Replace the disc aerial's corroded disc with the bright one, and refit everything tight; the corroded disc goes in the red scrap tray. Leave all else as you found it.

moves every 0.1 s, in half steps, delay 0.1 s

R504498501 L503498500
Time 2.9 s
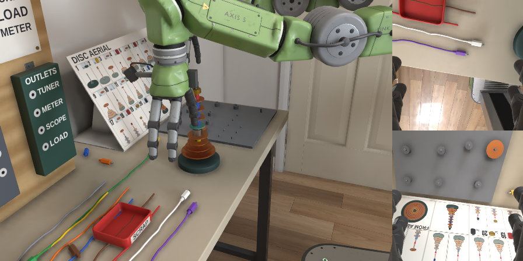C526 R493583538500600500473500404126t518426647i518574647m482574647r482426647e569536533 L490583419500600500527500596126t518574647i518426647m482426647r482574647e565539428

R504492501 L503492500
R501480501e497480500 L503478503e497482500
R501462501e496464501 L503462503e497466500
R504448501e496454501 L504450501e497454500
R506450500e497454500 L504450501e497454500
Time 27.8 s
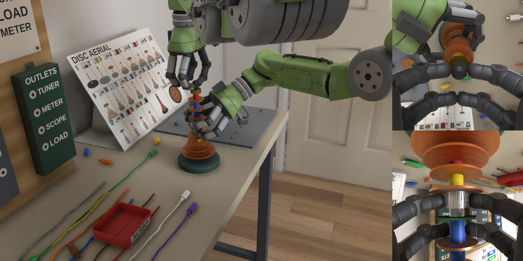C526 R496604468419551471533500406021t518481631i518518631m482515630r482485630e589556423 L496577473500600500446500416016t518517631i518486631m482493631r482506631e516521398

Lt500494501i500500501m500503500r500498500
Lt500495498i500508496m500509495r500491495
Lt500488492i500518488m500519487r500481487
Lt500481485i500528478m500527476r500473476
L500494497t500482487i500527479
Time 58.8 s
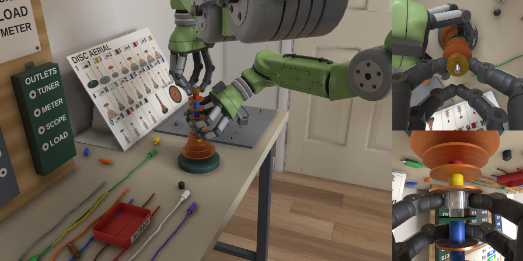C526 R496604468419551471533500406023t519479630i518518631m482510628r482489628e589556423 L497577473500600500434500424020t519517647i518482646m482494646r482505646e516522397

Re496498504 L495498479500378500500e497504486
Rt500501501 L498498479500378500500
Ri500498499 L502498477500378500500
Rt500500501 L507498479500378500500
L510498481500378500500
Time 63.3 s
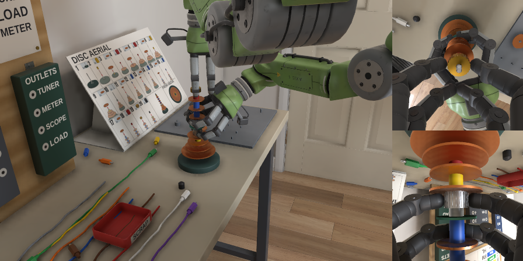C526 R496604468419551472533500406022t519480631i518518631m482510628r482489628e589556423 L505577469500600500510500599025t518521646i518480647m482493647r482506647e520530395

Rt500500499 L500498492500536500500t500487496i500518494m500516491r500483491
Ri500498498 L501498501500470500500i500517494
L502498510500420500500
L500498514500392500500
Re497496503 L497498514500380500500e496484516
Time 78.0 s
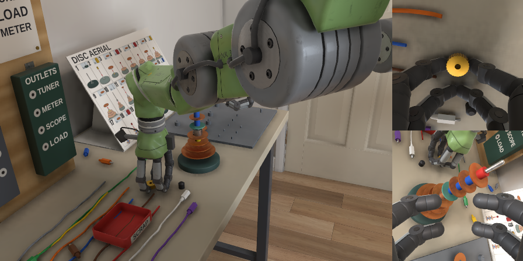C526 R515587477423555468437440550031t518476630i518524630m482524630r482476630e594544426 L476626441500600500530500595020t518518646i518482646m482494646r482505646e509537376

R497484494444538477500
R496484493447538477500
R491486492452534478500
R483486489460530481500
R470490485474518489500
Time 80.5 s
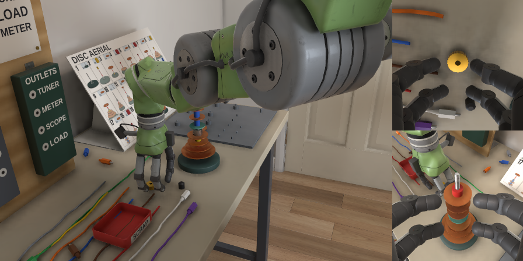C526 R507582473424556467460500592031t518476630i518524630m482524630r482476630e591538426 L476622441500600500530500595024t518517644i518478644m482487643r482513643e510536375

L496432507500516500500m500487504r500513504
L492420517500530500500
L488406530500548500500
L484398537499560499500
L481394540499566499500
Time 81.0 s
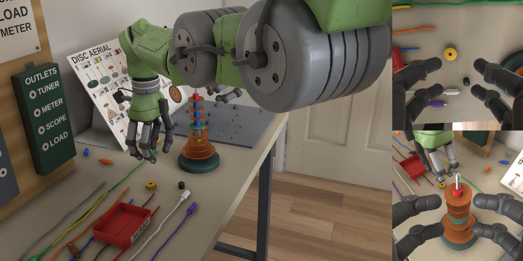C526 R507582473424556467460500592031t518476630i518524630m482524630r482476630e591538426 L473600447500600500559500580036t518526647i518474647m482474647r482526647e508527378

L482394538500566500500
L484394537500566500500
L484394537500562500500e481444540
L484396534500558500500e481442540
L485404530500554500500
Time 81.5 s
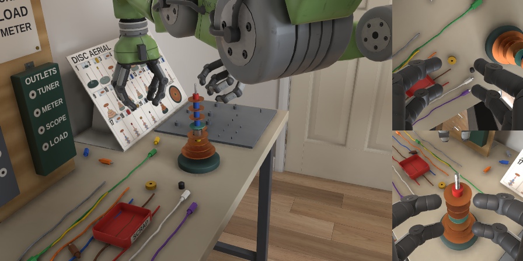C526 R507582473424556467460500592031t518476630i518524630m482524630r482476630e591539425 L468573457500600500594500534037t518526647i518474647m482474647r482526647e504513388

L488420524500542500500
L492444517500530500500
L496468507500516500500
hold
hold
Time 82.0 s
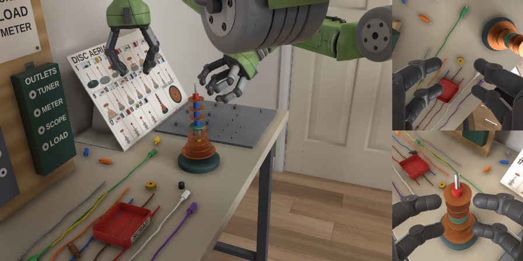C526 R507582473424556467460500592031t518476630i518524630m482524630r482476630e592539425 L466560462500600500599500511037t518526647i518474647m482474647r482526647e501504392

hold
Lr500501500e496512507
Lt500507502i500493502m500493502r500507502
Lt500523504i500478504m500478504r500522504e496512507
Lt500535502i500465501m500467502r500533502
Lt500538498i500464498m500460498r500540498
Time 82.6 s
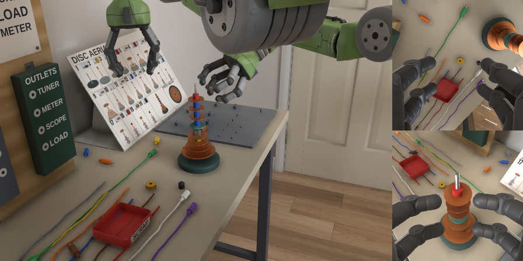C526 R507582473424556467460500592031t518476630i518524630m482524630r482476630e592539425 L466560462500600500599500511064t518541650i518461650m482461650r482539650e501505393

Lt500526496
Li500484497
Lt500504499m500494498
Lt500502499r500502499
hold
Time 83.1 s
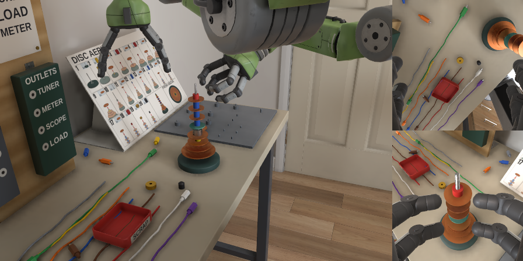C526 R507582473424556467460500592031t518476630i518524630m482524630r482476630e592539425 L466560462500600500599500511126t518573647i518426647m482426647r482573647e501505393

R499500496e496486504
R486508492e492488503
R474514486
R471516484
R471508486
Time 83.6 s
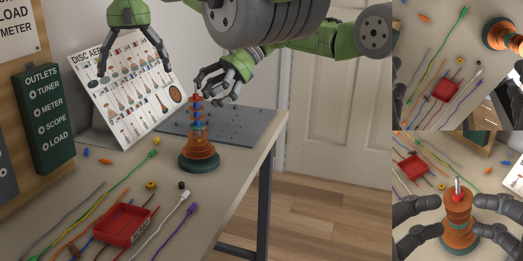C526 R504584471424556467460500592031t518476630i518524630m482524630r482476630e590537426 L466560462500600500599500511126t518574646i518426647m482426647r482574647e501505393

R476504488
R479500488
R477498486
R479496488
R487498490
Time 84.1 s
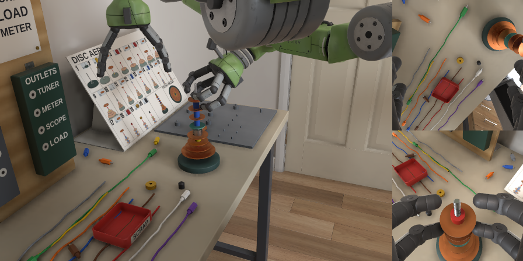C526 R497585469424556467460500592031t518476630i518524630m482524630r482476630e588538425 L466560462500600500599500511126t518574646i518426647m482426647r482574647e501505393

hold
hold
R501498499t500504500i500498500m500498500r500502500
Rt500506500i500495500m500495500r500505500
hold
Ri500495500m500495500r500505500
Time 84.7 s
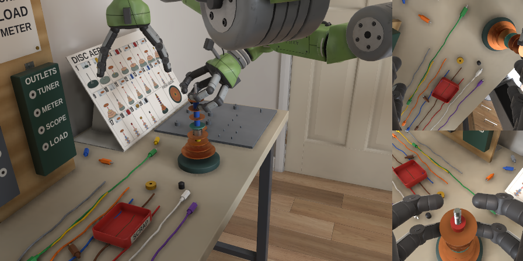C526 R496585468424556467460500592024t518481630i518521630m482521630r482479630e587538425 L466560462500600500599500511126t518574646i518426647m482426647r482574647e501505393

Rt500502500i500495500m500495500r500505500
Rm500495500r500505500
Rt500502500i500495500m500495500r500505500
Rt500503500i500495500m500495500r500505500
Rt500503500m500495500r500505500
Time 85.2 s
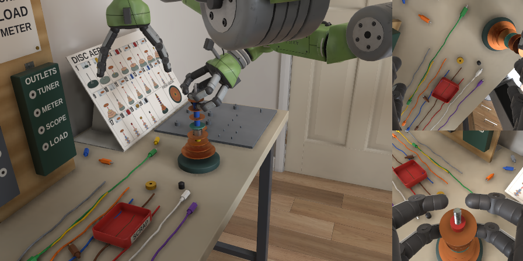C526 R496585468424556467460500592015t518484630i518515630m482514630r482486630e587538425 L466560462500600500599500511126t518574646i518426647m482426647r482574647e501505393

Rt500504500i500495500m500501500r500499500
Rt500504500i500495500
Rt500504500m500501499r500499499
Rt500504500i500495500
Rt500504500i500496500
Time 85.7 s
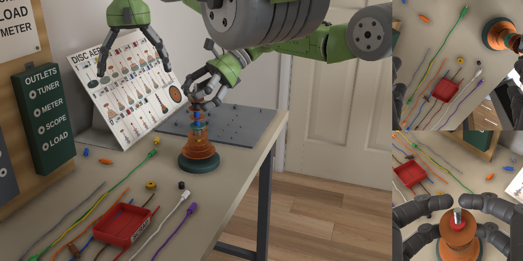C526 R496585468424556467460500592002t518490630i518508630m482515631r482485631e587538425 L466560462500600500599500511126t518574646i518426647m482426647r482574647e501505393

Rt500504500
Rt500504500i500498500
Rt500502500i500499500
Rt500500499i500496498m500497499r500503499
Rt500500498
Rt500501498i500495497m500496498r500504498
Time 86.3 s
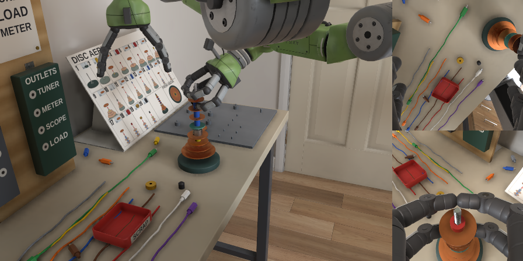C526 R496585468424556467460500592000t518493631i518506631m482514630r482486630e587538425 L466560462500600500599500511126t518574646i518426647m482426647r482574647e501505393

Ri500496498m500497499r500503499
Rm500497499r500503499
hold
R501496499
R501490499
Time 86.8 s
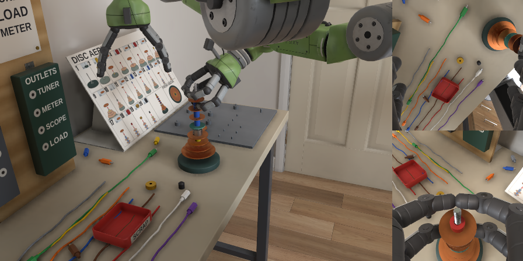C526 R496585468424556467460500592000t518492630i518505630m482513630r482487630e587538425 L466560462500600500599500511126t518574646i518426647m482426647r482574647e501505393

R501482499
R500472497
R500464497i500497498
R501458496
R503456497
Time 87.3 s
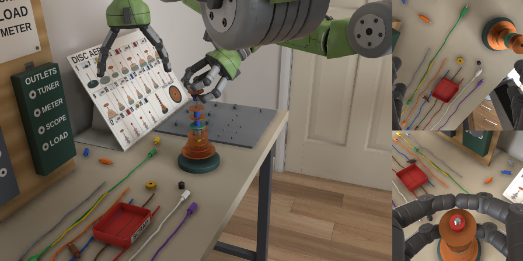C526 R496578468424556467460500592000t518492630i518505630m482513630r482487630e587536425 L466560462500600500599500511126t518574646i518426647m482426647r482574647e501505393

R501456499t500501499
R500456497
R500458497i500498499
R500464497
R500478497
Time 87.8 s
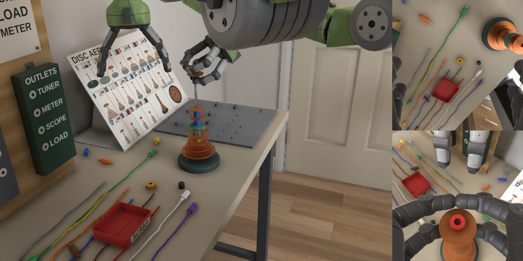C526 R496567468424556467460500592000t518492630i518505630m482513630r482487630e588532424 L466560462500600500599500511126t518574646i518426647m482426647r482574647e501505393

hold
hold
R501498499
R503498494
R502498477
R504496456
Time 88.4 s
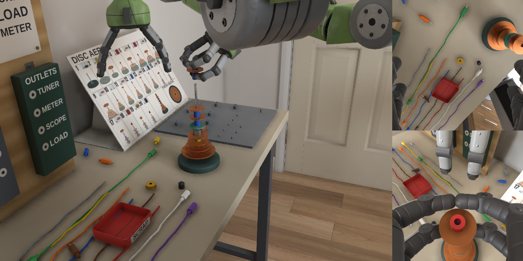C526 R496566467424556467460500592000t518492630i518505630m482513630r482487630e588532424 L466560462500600500599500511126t518574646i518426647m482426647r482574647e501505393

R506494433
R507494415 L504498496t500496500i500503500m500503500r500497500
R507498407 L517504503t500491500i500508500m500509500r500491500
R507502407 L536510509t500487500i500511500m500512500r500488500
R508516411 L557514519500502500500t500489500i500511500m500511500r500489500
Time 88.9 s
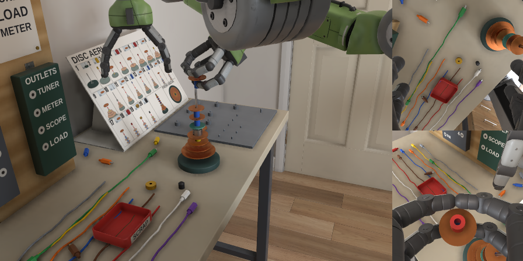C526 R498566446424556468461499592000t518492630i518505630m482513630r482487630e596535408 L470561463500600500599500511115t518565647i518434647m482434647r482565647e503505393

R507532418 L574514527503502500500t500492500i500510499m500511499r500489499
R505554432 L587516528503502500500t500495500i500510500m500511500r500489500
R505572449t500501499 L591516527t500496500i500511500m500511500r500488500
R504582467 L589522517t500495500i500512500m500512499r500488499
R503588483500500500500 L581528509t500493500i500511498m500512496r500488495
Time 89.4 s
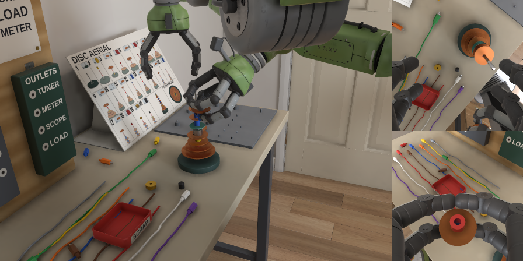C526 R499581430424556467460500592000t518492630i518505630m482513630r482487630e603540399 L491566470499600501600501510088t518555647i518450647m482451647r482548646e514508395

R500590492 L559532499499498499500t500492500i500511492m500512490r500488489
R501592496 L538528492t500491499i500512486m500513485r500487485
R500592497 L518518493t500491496i500512486m500511488r500489489
R500590497 Lt500491492i500510491m500503493r500496494
R500586497 Lt500491489i500504496m500503498r500497498
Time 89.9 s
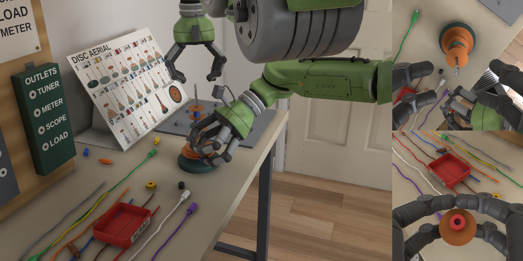C526 R499603429424556467460500592000t518491630i518505630m482513630r482487630e602546400 L500572470500600500599500511058t518542644i518468633m482469632r482530631e518511394

R501580499 Lt500488488i500503499m500503500
R501564499 L501498496t500491494m500502499
R501548499 Lt500498503i500506498m500505498r500494498
R503534497 Lt500504502i500501500m500501500r500499500
R501524499 Lt500500497
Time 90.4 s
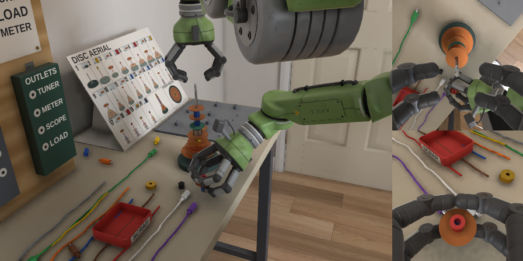C526 R499621430424556467460500592000t518491630i518505630m482513630r482487630e598551403 L501572470500600500599500511041t518531636i518474630m482473630r482526630e518511394

R500518497 Lt500497494i500498501
R500514497 Lt500496496
Lt500501500i500501500m500501500r500499500
Lt500498500i500499500m500499500r500501500
Rt500497500i500503499m500500499r500500499
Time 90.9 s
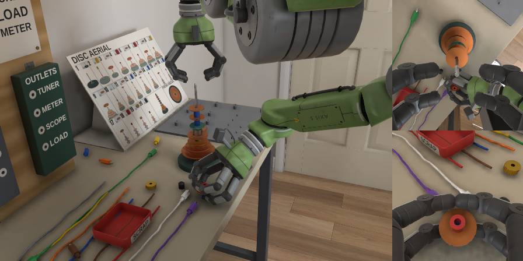C526 R499625429424556467460500592000t518491630i518505630m482513630r482487630e597552404 L500572470500600500599500511041t518530631i518473631m482473631r482527630e518511394

Rt500490501i500513500m500506500r500494500 Lm500499500r500501500
Rt500485500i500519500m500510500r500490500
Rt500487501i500517501
Rt500493500
Rt500498500i500504500
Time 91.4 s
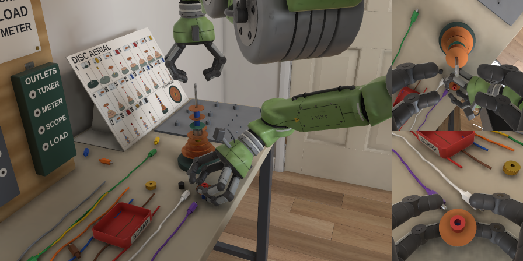C526 R499625429424556467460500592029t518477631i518522631m482522630r482478630e597552404 L500572470500600500599500511039t518528631i518472631m482472631r482528630e518511394

hold
hold
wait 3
L500514497
L500532497
Re497498503 L499542496e497526503
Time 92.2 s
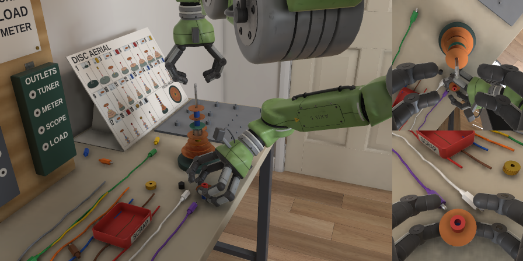C526 R499625429424556467460500592032t518476631i518524630m482523630r482477630e597552404 L500574470500600500599500511039t518528631i518472631m482472631r482528630e518512394

L499544496
L500546497
L500544497
L500538497
L500534497
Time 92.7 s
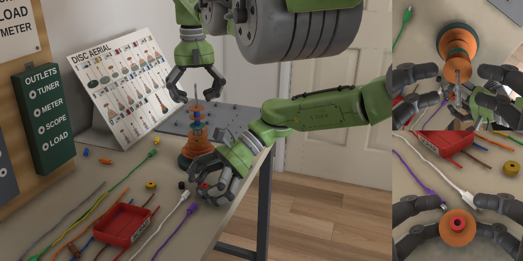C526 R499625429424556467460500592032t518476631i518524630m482523630r482477630e597552404 L500587470500600500599500511039t518528631i518472631m482472631r482528630e518518394

L500528497
L500522497
L500510497
hold
L500498497
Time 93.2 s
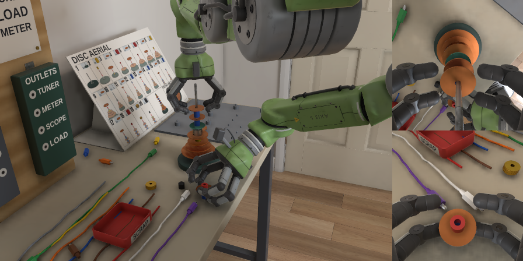C526 R499625429424556467460500592032t518476631i518524630m482523630r482477630e597552404 L500592470500600500599500511039t518528631i518472631m482472631r482528630e518520395

Lt500497500i500503500m500503500r500498500
Lt500495500i500505500m500505500r500495500
Li500505500m500505500
Li500505500m500505500r500495500
Lt500498500i500505500m500505500r500495500
Li500505500m500505500r500495500
